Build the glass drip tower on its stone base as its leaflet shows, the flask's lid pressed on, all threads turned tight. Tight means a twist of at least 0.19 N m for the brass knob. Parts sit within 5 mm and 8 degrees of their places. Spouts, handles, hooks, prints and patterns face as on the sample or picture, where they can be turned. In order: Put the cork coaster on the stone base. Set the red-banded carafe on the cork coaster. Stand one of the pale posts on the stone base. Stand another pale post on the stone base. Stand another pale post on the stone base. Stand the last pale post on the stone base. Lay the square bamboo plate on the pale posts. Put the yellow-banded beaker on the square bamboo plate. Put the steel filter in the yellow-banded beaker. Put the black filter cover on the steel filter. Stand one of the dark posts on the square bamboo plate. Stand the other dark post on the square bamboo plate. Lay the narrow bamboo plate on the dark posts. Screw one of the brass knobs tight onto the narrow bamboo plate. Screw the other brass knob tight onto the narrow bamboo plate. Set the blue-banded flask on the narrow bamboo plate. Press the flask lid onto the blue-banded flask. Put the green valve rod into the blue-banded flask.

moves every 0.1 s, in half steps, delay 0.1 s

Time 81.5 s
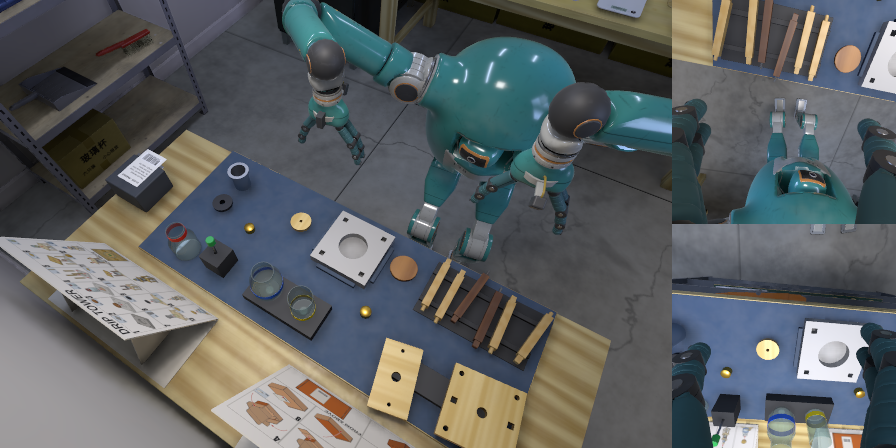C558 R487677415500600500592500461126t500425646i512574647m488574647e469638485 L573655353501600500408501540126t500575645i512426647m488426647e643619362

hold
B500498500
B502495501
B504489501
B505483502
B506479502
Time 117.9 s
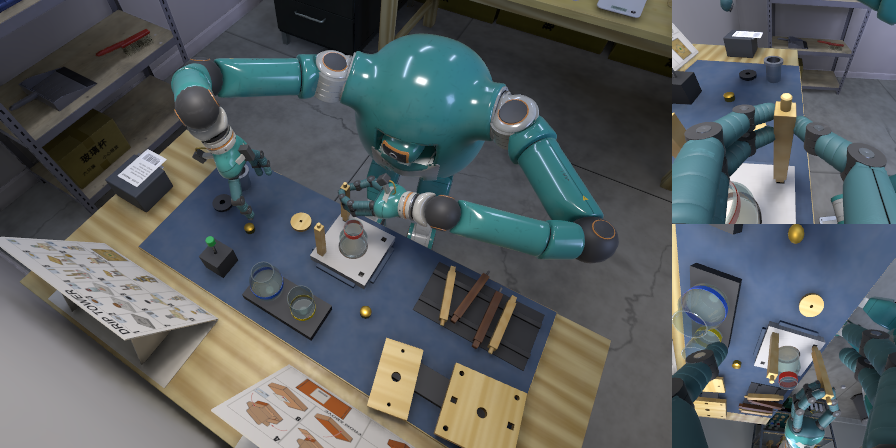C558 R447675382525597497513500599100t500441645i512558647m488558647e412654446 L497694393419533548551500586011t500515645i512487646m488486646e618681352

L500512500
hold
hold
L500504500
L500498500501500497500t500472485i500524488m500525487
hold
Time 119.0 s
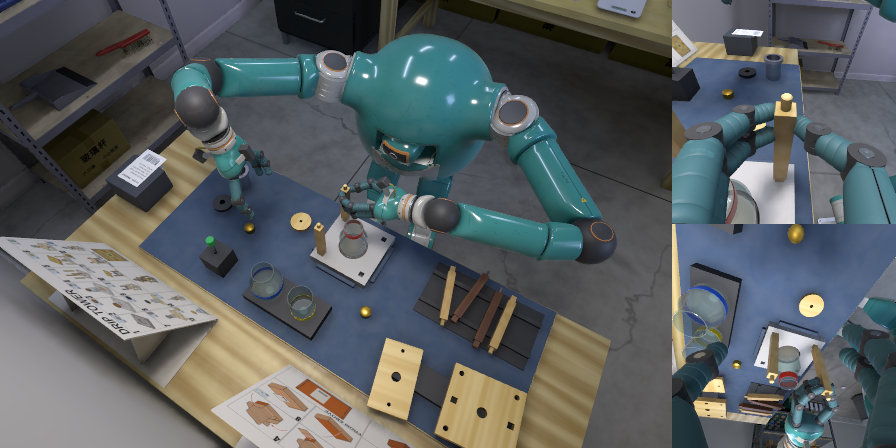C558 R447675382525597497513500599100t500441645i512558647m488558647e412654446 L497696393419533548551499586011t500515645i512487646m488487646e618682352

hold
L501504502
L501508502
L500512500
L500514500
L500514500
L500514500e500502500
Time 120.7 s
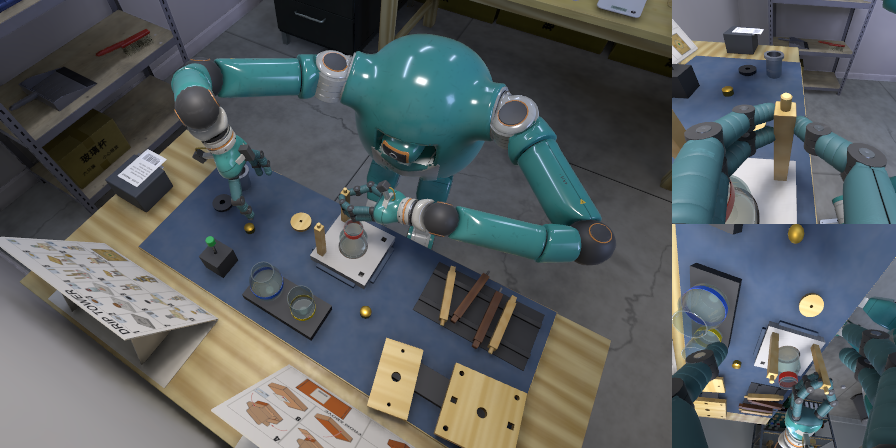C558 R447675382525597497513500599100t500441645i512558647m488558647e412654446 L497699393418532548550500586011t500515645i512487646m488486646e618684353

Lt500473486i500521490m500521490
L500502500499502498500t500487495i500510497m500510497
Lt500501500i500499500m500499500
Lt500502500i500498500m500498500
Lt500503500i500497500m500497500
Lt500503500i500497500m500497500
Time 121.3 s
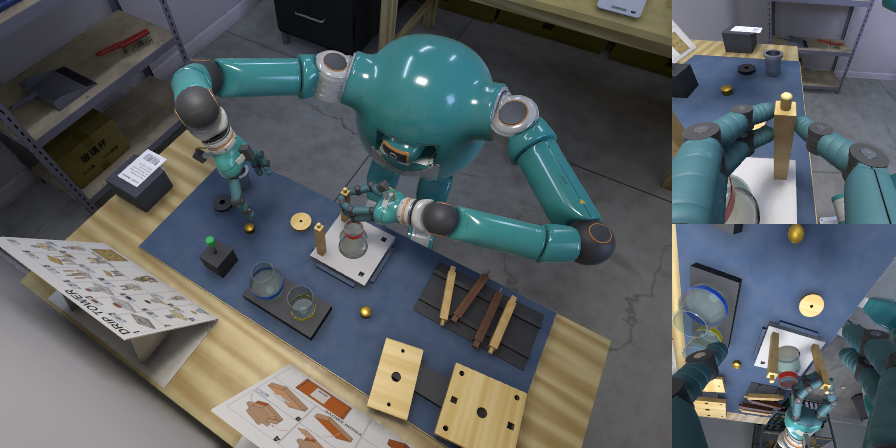C558 R447675382525597497513500599100t500441645i512558647m488558647e412654446 L497699393419533548551499586017t500517645i512484646m488484647e618684352

Lt500505500i500495500m500495500
Lt500504500
hold
Li500498500m500498500
L502498499
L518480490503498495500
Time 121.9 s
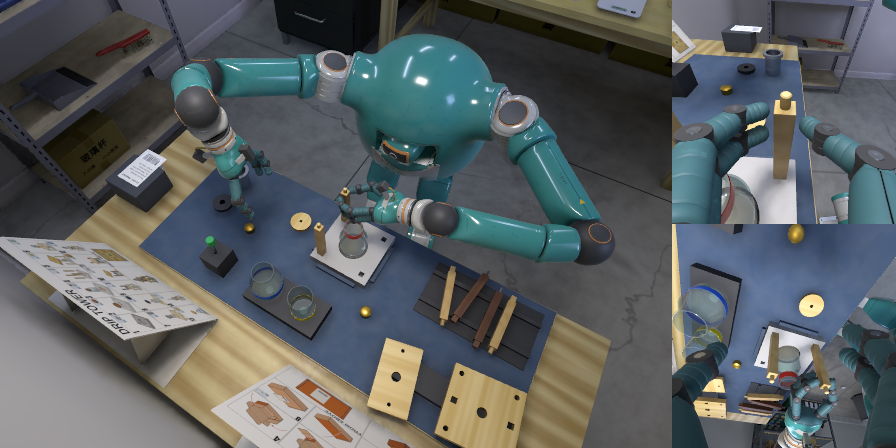C558 R447675382525597497513500599100t500441645i512558647m488558647e412654446 L497699393419533548551499586026t500522645i512479647m488479647e618684353

L538454475507498489500
L555454455513498475500
L566478438518494458500t500499500i500501500m500501500
L572496430522490451500t500498499i500502499m500502499e535448516
L571504428521488449500t500500501i500501500m500501500e523450513
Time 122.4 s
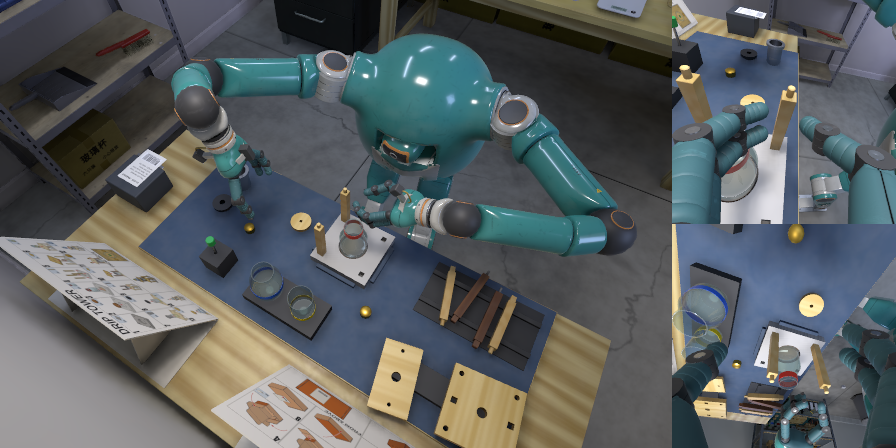C558 R447675382525597497513500599100t500441645i512558647m488558647e412654446 L510692382426546549545478587026t500522645i512479647m488479647e628673356

L569510427521486447500t500498500i500502500m500502500e516462510
L567516428518484446500t500496499i500504499m500504499e501468504
L567518428514482447500t500500501i500500501m500500501e501470502
L567520428512480448500t500501500i500499500m500499500e495474504
L567520428510478448500
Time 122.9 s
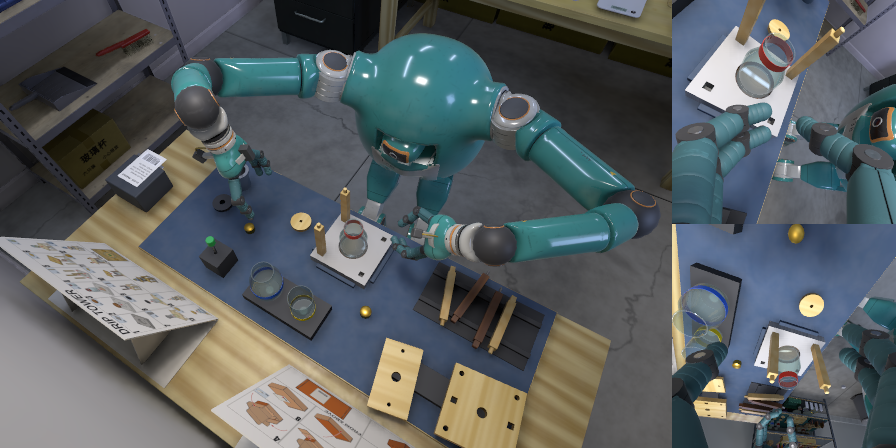C558 R447675382525597497513500599100t500441645i512558647m488558647e412654446 L530696362448569550512448585022t500520645i512481646m488481646e630664358

L567518428506478448500t500501500i500499500
L567520428504476448500
L567520428502472449500
L566522430500472449500
L565522428496472449500e472484492
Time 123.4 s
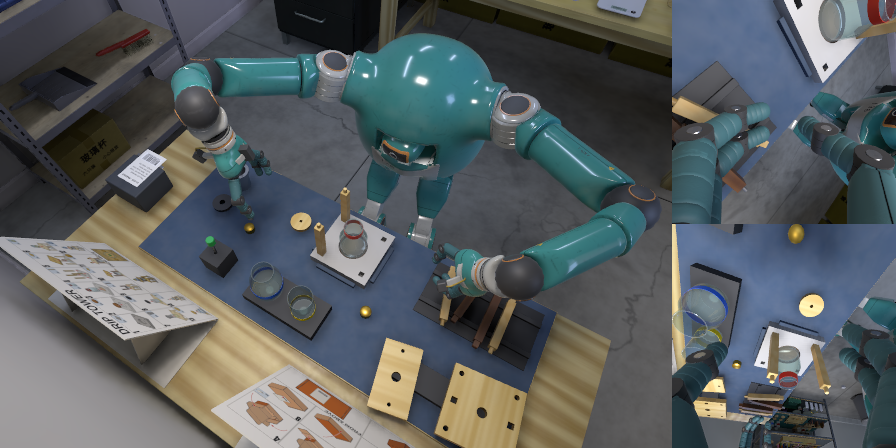C558 R447675382525597497513500599100t500441645i512558647m488558647e412654446 L550701341474585545466448578025t500521645i512480646m488480646e626660356

L565522428494470449500e473482494
L565522428491468453500
L563528429487470454500
L564536431484470452500
L553542443484472459500
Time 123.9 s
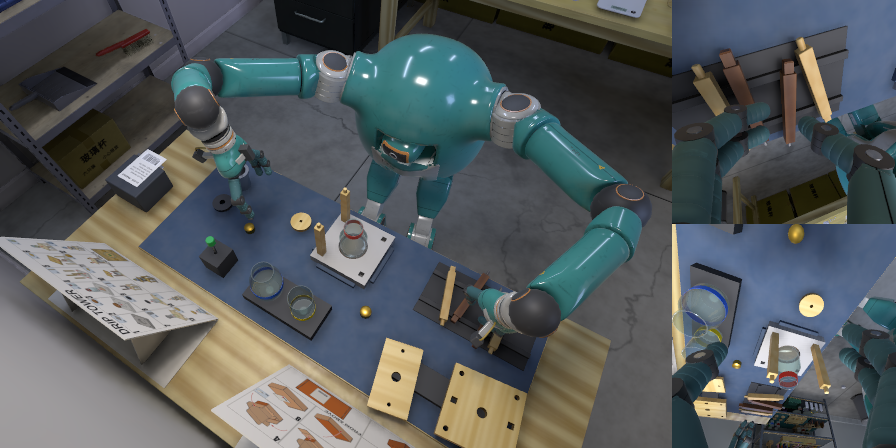C558 R447675382525597497513500599100t500441645i512558647m488558647e412654446 L569708322503593536427478564025t500521645i512480646m488480646e618658354

L538548456485476467500
L521536474489484478500
L508516491
hold
L500500500499500498500
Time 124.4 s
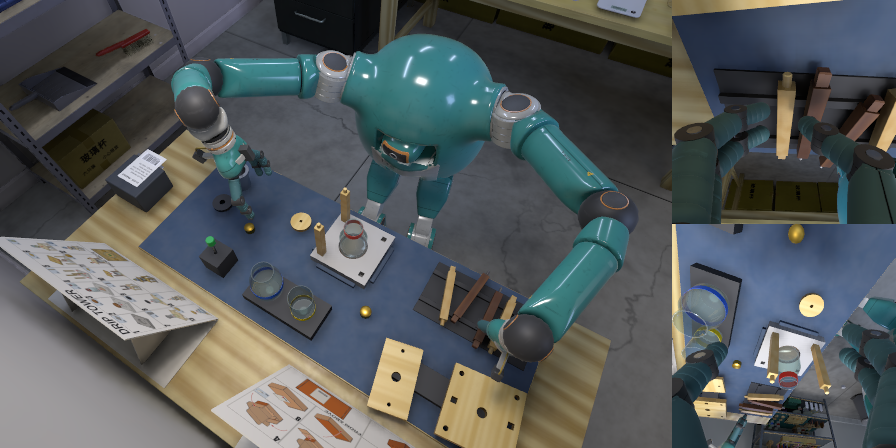C558 R447675382525597497513500599100t500441645i512558647m488558647e412654446 L577716314518594529415500553025t500521645i512480646m488480646e615660353

hold
hold
L502510499
L504524499501500502500
L504526499
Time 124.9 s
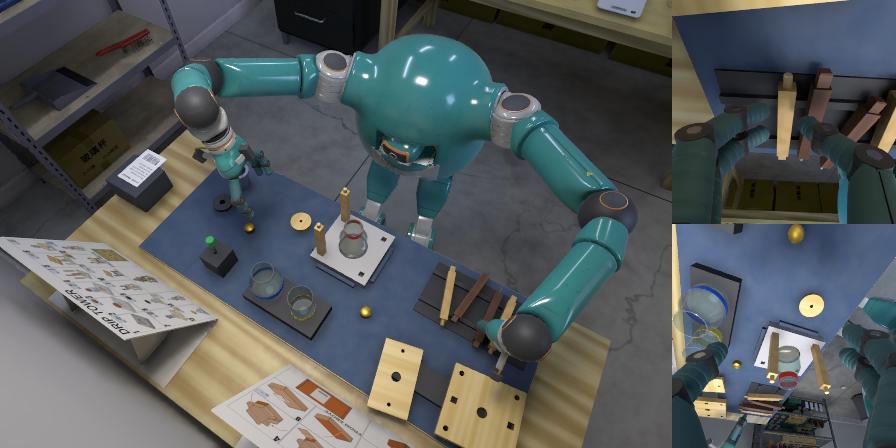C558 R447675382525597497513500599100t500441645i512558647m488558647e412654446 L577717314519594529415501553025t500521645i512480646m488480646e615661353

L502518499
L500512500
L500510500
L500510500
L498510501
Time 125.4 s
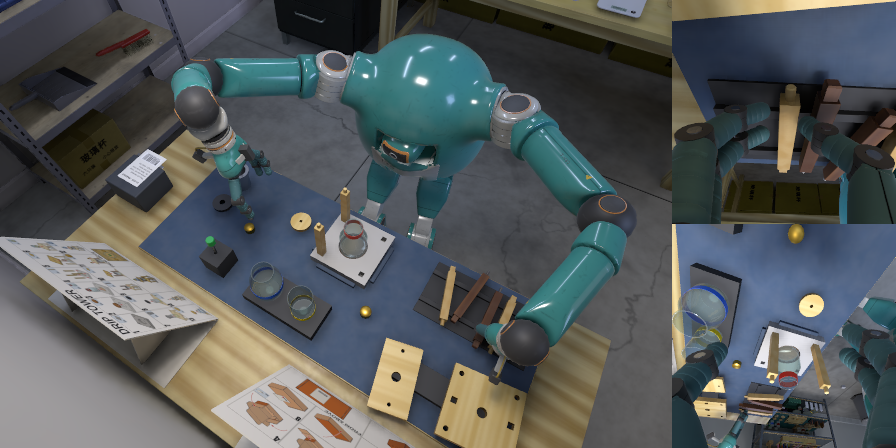C558 R447675382525597497513500599100t500441645i512558647m488558647e412654446 L577722314518594529415500553025t500521645i512480646m488480646e616662353

L498508501
L496508501
L496508501
L497508503
hold
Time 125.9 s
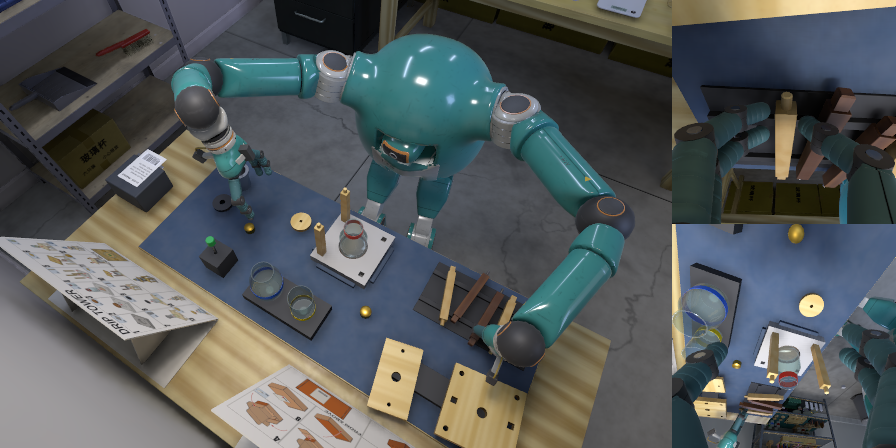C558 R447675382525597497513500599100t500441645i512558647m488558647e412654446 L577724314518594529415500553025t500521645i512480646m488480646e615663352

hold
Lt500499500i500501500m500501500
Lt500495500i500505500m500504500
hold
Lt500495500i500505500m500504500
Lt500495500i500505500m500505500
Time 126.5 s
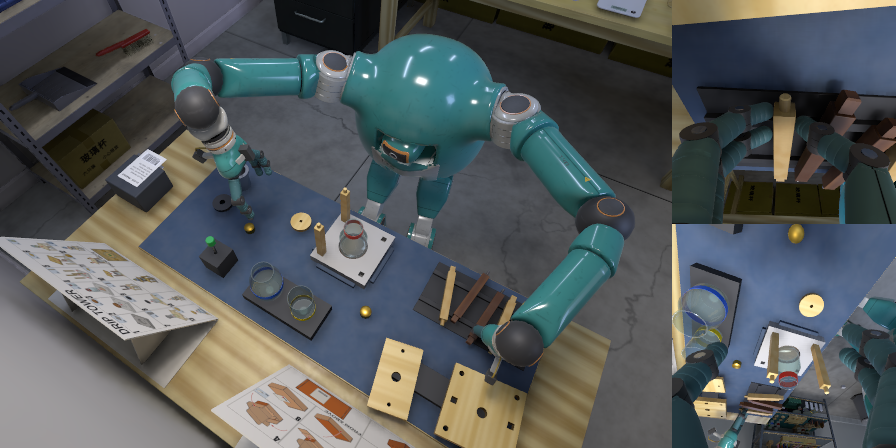C558 R447675382525597497513500599100t500441645i512558647m488558647e412654446 L577724314518594529415500553017t500517646i512484647m488483646e615663352

Lt500500499i500501500
Lt500498499i500502499m500501499
Lt500486494i500511496m500509496
Lt500474487i500519491m500517492
Lt500469483i500524489m500522490
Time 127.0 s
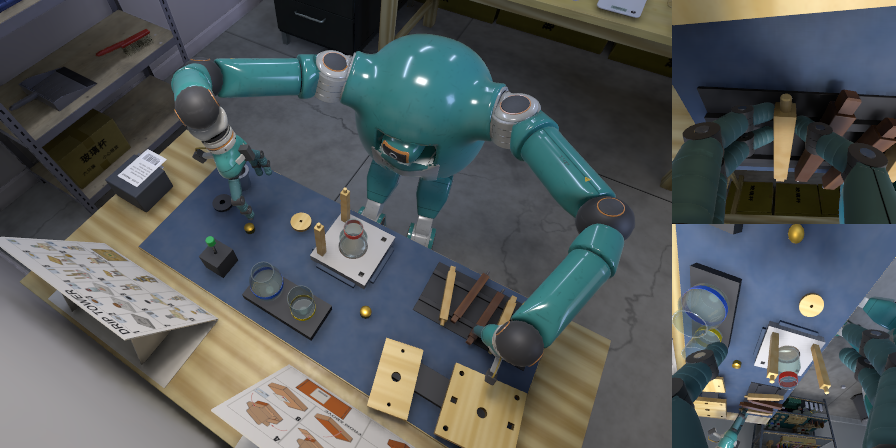C558 R447675382525597497513500599100t500441645i512558647m488558647e412654446 L577724314518594529415500553012t500515645i512485646m488485646e615663352

Lm500523490
L500490500t500472484i500524489
L500474500
L494454502504506507500m500523489
L487438506507512516500e499476503
